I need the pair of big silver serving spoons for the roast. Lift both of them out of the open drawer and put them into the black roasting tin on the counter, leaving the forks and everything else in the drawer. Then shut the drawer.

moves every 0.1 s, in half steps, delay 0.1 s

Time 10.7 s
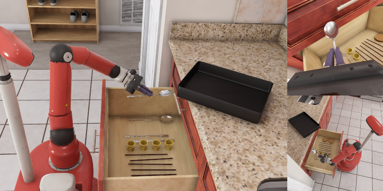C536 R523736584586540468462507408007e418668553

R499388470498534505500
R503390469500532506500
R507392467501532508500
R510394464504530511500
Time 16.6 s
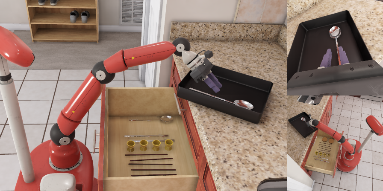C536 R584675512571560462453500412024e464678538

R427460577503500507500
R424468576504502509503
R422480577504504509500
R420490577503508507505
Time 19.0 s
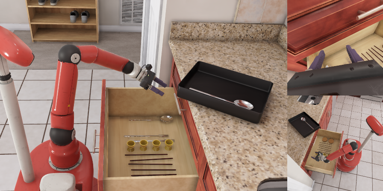C536 R540737589587546481478501402070e427669555

R490608525500470511500
R485608529499470515500
R484610530500472517500
R482608532499476520500
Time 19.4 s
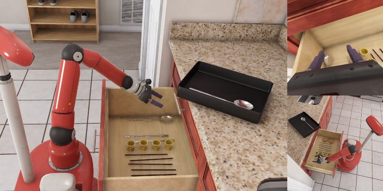C536 R538760595586552501501500400073e429673565

R484606536498480518500
R485604538498482516500
R487602533499486515500
R490594525498490511500
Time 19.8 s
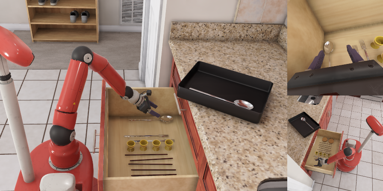C536 R535784602577562512516500401073e439680572

R495574515498492507500
R497552508
R498524501
hold
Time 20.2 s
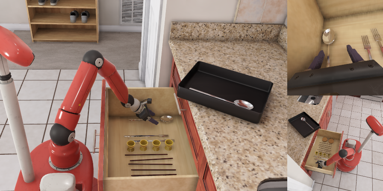C536 R534800606573567515521499402073e449687577

hold
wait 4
R501496497
hold
hold
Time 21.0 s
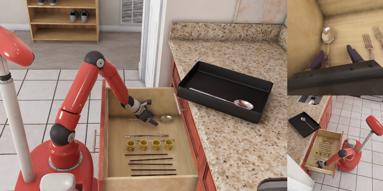C536 R534801606573567516521500402073e450687577

hold
R499506498500502500512
R499516498502506499515
R499520498
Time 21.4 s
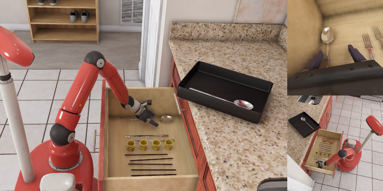C536 R534802605573567515520500402088e450688577

R497518499
R499510498
hold
R499500498501500502500
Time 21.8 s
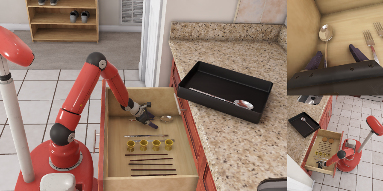C536 R534805605573566514519500402088e452690579

R499500498501500502460
R499500498500500500460
R498500501500500500460
R499500503500500500460
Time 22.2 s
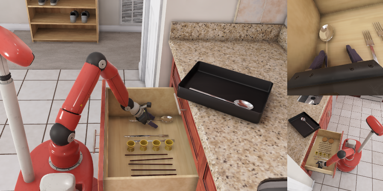C536 R534805605573567514518500402063e452690579

R500498500500500500460
R500498500500500500460
hold
hold
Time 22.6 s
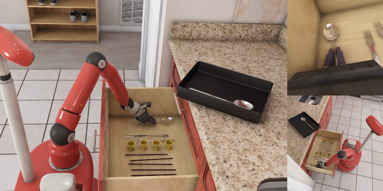C536 R534805606573567514519500402008e452690580

hold
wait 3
R498480494502502499500
R496458491503504497500
R490428478503512492500
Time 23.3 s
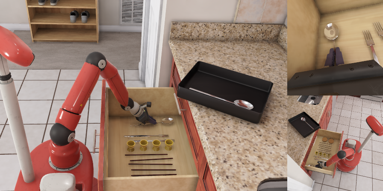C536 R534804605573567513518500402007e451689579

R483410466503520486500
R477400457506528483500e418458480
R476400454506532481500e422462476
R474400454504534481500e433464465
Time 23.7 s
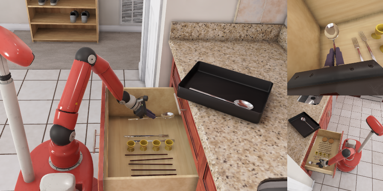C536 R531787599580560506505503400007e438681574

R474400454502536482500e448466453
R472400459499538485500
R473396463498538488500
R473392468497538493500
